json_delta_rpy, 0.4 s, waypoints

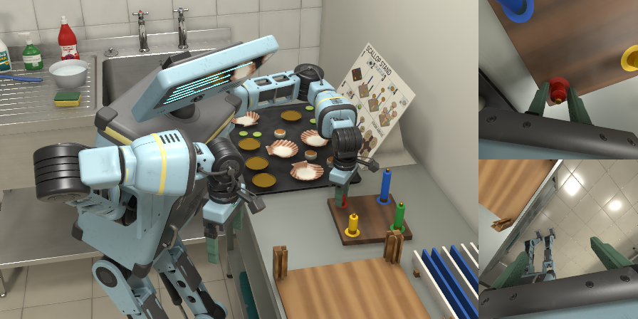R 333 -274 1190, 0 0 -100, 0 -100 0, 110. L 438 292 941, 0 0 -100, -9 -100 0, 33. Base. Camera 807 -1209 2092, -35 76 -55, 91 42 -1

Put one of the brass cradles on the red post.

{"left": {"position": {"x": -1.9, "y": 2.4, "z": 41.1}, "grip": 0.67}, "base": {"forward": -0.1, "left": 0.1, "turn_left": 0.0}}
